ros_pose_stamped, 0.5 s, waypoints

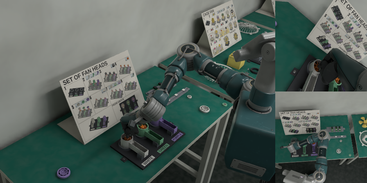R 504 -60 70, 0 0 -100, 94 -34 0, 0, tips 21 44 80, 18 46 124, 6 44 74, -10 40 66, -22 39 60. Base. Camera 151 927 1035, 26 -78 -57, -93 -36 7
pose: {position: {x: 0.5043, y: -0.0596, z: 0.0696}, orientation: {x: -0.819, y: -0.573, z: -0.003, w: 0.001}}
gripper: {position: 0.0000}
thumb: {thumb_x: 0.0211, thumb_y: 0.0441, thumb_z: 0.0802}
index: {index_x: 0.0176, index_y: 0.0455, index_z: 0.1238}
middle: {middle_x: 0.0061, middle_y: 0.0435, middle_z: 0.0744}
ring: {ring_x: -0.0102, ring_y: 0.0403, ring_z: 0.0663}
little: {little_x: -0.0222, little_y: 0.0392, little_z: 0.0596}
base: {forward: 0.0000, left: 0.0000, turn_left: 0.000}

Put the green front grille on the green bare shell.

pose: {position: {x: 0.5032, y: -0.0599, z: 0.0924}, orientation: {x: -0.819, y: -0.574, z: 0.000, w: 0.001}}
thumb: {thumb_x: 0.0205, thumb_y: 0.0441, thumb_z: 0.0799}
index: {index_x: 0.0169, index_y: 0.0487, index_z: 0.1251}
middle: {middle_x: 0.0059, middle_y: 0.0439, middle_z: 0.0742}
ring: {ring_x: -0.0102, ring_y: 0.0403, ring_z: 0.0662}
little: {little_x: -0.0221, little_y: 0.0392, little_z: 0.0595}
base: {forward: 0.0000, left: 0.0001, turn_left: 0.001}
